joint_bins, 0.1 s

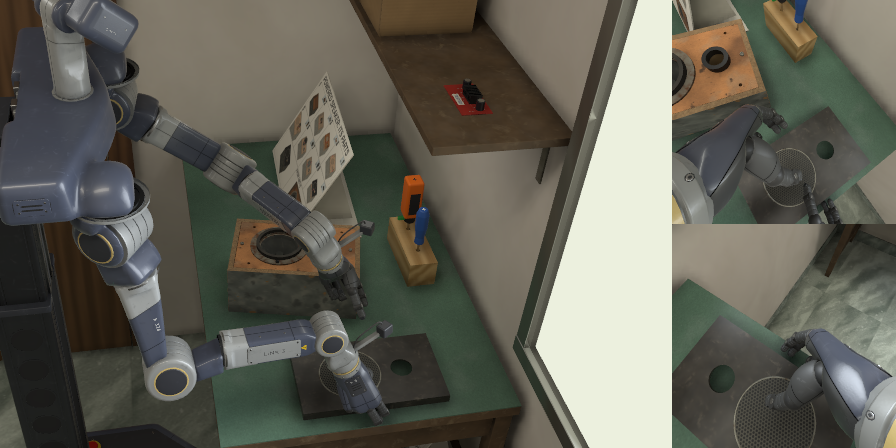R joints 33 21 -38 74 6 -66 96, 562 -236 44, 35 53 -77, 21 -85 -49, 74, tips 15 2 124, 24 91 125, 6 92 126, -10 40 66, -22 39 60. L joints -8 54 -65 62 24 -84 153, 563 -87 147, 34 -53 -78, -22 -85 48, 70, tips 15 -4 124, 24 -89 125, 6 -89 125, -10 -40 66, -21 -39 60. Torso joints 700. Base. Camera 156 -1340 1415, 20 76 -62, 97 -22 6

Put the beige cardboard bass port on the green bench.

128 129 127 135 127 121 128 198 128 128 128 128 128 128 128 128 128 128 128 128 128 128 128 129 136 131 135 133 116 127 186 128 128 128 128 128 128 128 128 128 128 128 128 128 128 128 129 128 128 128
